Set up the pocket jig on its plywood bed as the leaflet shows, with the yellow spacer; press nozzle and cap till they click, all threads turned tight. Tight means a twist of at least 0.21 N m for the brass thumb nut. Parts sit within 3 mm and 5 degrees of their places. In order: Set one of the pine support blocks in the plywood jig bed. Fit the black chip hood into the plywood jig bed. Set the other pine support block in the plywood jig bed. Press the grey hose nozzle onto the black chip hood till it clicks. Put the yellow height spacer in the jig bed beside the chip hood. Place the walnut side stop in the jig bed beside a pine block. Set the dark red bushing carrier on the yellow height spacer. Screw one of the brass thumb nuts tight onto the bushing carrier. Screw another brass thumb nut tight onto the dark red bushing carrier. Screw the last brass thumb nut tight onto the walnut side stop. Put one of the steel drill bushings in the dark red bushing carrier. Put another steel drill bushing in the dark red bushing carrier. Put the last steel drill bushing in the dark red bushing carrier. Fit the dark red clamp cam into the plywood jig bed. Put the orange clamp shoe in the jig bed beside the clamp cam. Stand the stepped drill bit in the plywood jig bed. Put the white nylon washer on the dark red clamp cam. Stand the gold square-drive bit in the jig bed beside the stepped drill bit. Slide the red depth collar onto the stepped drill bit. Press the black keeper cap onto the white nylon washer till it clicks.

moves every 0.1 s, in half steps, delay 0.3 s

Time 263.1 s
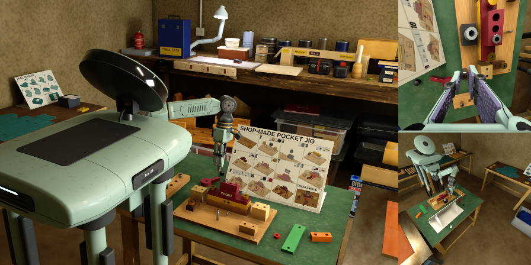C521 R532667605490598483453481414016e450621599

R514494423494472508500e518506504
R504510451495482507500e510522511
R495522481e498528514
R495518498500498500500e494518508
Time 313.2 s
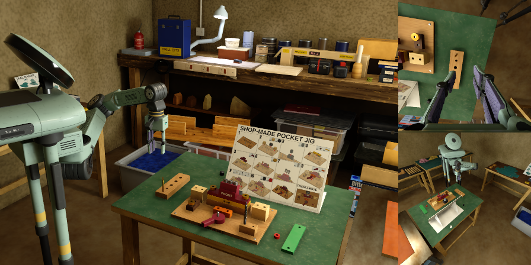C521 R458657614500600500407500536038e390627664

B499528488
B499526488
B500524489
B500521491
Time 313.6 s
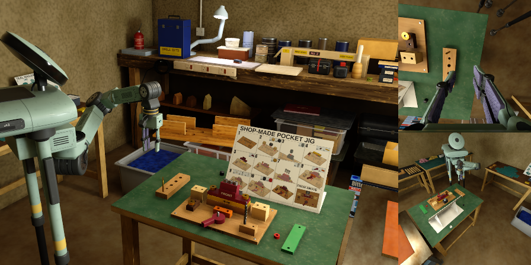C521 R452657619500600500408500540038e387627673

B500518492
B500515493
B500513494
B500509496
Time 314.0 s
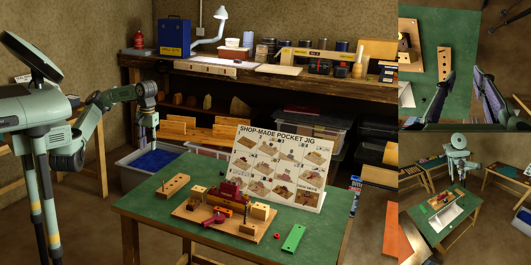C521 R449657623500600500409500542038e385627678

B500506497
B499503499
hold
hold
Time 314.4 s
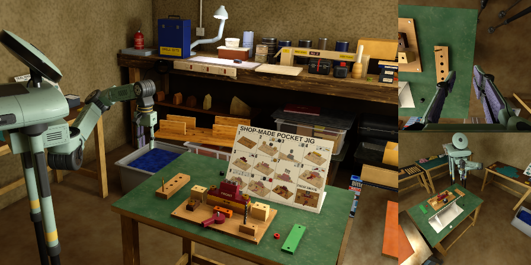C521 R447657625500600500410500544038e384627681

hold
hold
hold
hold
